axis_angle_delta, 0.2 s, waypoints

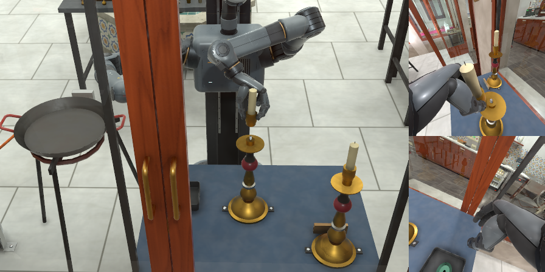R 654 -228 265, 3 25 -97, 100 -9 1, 40, tips 17 18 124, 26 75 125, 6 75 125, -13 41 67. L 595 60 384, 47 -3 -88, -7 -100 0, 28, tips 17 -20 124, 25 -65 125, 6 -66 125, -14 -42 56. Base. Camera 1890 -47 1314, -79 -3 -61, -1 100 -3

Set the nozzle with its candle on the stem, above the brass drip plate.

right position: 0.0 0.0 0.0; rotation: 0.62 0.31 -0.72 0.2; thumb: 0.0 -0.1 0.0; index: 0.0 0.1 0.0; middle: 0.0 0.1 0.0; ring: 0.0 0.0 -0.1
left position: 1.0 -0.1 0.1; gripper: 1.4; thumb: 0.2 -2.0 -0.5; index: -0.1 1.0 -0.2; middle: 0.0 1.2 -0.4; ring: 0.0 0.0 0.0
base: 0.0 0.0 0.0
